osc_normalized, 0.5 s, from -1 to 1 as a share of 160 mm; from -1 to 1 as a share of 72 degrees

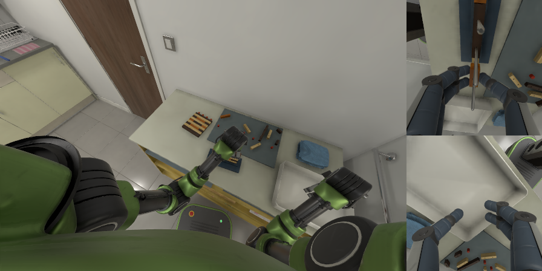R 330 -447 156, 0 0 -100, -54 84 0, 35, tips 0 -27 146, 12 25 147, -12 25 147. L 443 -98 149, -5 -19 -98, 98 -17 -2, 11, tips 0 14 146, 12 -14 147, -12 -14 147. Base. Camera 101 13 801, 53 12 -84, 21 -98 0

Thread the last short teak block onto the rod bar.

[0.000, 0.000, 0.000, 0.000, 0.000, 0.000, 0.44, 0.000, 0.000, 0.000, 0.000, 0.000, 0.000, 0.000, 0.000, 0.000, 0.000, -0.001, -0.135, -0.010, -0.001, 0.000, 1.00, 0.000, 0.000, 0.000, 0.000, 0.000, 0.000, 0.000, 0.000, 0.000, 0.000, 0.000, 0.000]
